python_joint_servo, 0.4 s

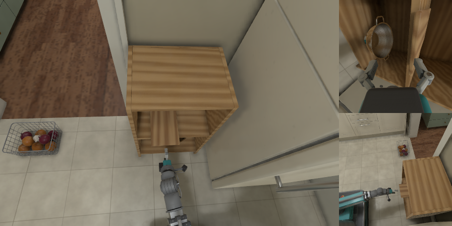R joints 80 6 8 -19 -28 -69, 135 -662 432, 0 -89 -45, 0 -45 89, 70. Torso joints 20. Camera 222 -423 1421, -12 -44 -89, -99 7 9
arm.servo_j([1.399, 0.006, 0.008, -0.328, -0.493, -1.201])
arm.gripper.move(0.070)
torso.move(0.020)

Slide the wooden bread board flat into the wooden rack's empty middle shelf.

arm.servo_j([1.400, 0.007, 0.009, -0.281, -0.548, -1.239])
